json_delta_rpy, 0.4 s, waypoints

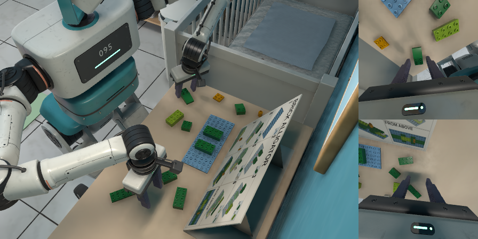R 460 -180 117, 1 0 -100, 21 -98 0, 54. L 245 233 35, -24 10 -97, -38 -93 0, 54. Base. Camera 799 -419 977, -41 45 -79, 77 64 -4

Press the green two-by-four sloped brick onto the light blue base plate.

{"right": {"position": {"x": 0.0, "y": 0.0, "z": -0.2}}, "left": {"position": {"x": 1.1, "y": 0.2, "z": -13.3}, "rotation": {"roll": 0.0, "pitch": -0.2, "yaw": -0.1}}}
